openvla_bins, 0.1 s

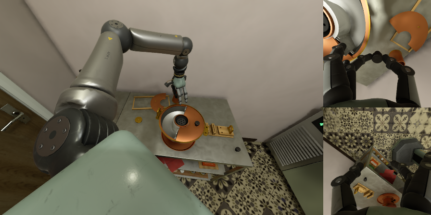R 595 347 378, 0 65 76, -72 53 -45, 66, tips 0 -42 145, 23 103 129, 0 41 147, -23 102 130. L 101 -87 732, 1 67 75, -47 -65 59, 21, tips 0 21 144, 23 -77 145, 0 -18 146, -23 -78 145. Base. Head 43 49. Camera 729, 0 -66 -75

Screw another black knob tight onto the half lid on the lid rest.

128 128 128 128 128 128 135 128 128 128 128 128 128 128 128 128 128 128 128 114 122 140 128 121 119 13 128 128 128 128 128 128 128 128 128 128 128 128 128 128 128 128 128
